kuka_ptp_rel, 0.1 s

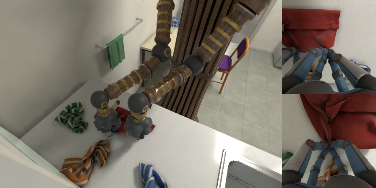R joints -41 36 59 67 -30 -88 -64, 728 -139 928, 0 0 -100, 61 80 0, 16, tips 0 -20 179, 20 0 179, 0 16 179, -17 0 179. L joints -47 27 41 80 -18 -100 -31, 673 35 983, 0 0 -100, -80 60 0, 0, tips 0 8 183, 15 -2 179, 3 -10 181, -8 -3 183. Torso joints 637. Camera 936 250 1701, -53 -40 -75, -61 79 0

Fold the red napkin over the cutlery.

R: PTP_REL {A1 -0.35, A2 -0.26, A3 0.09, A4 0.47, A5 0.19, A6 -0.20, A7 0.03}
R: GRIP(6.8)
R: SET_thumb({thumb_x 0.0, thumb_y 1.7, thumb_z 0.1})
R: SET_index({index_x -2.6, index_y 0.0, index_z 0.0})
R: SET_middle({middle_x -0.2, middle_y -3.0, middle_z 0.0})
R: SET_ring({ring_x 1.4, ring_y 0.0, ring_z 0.0})
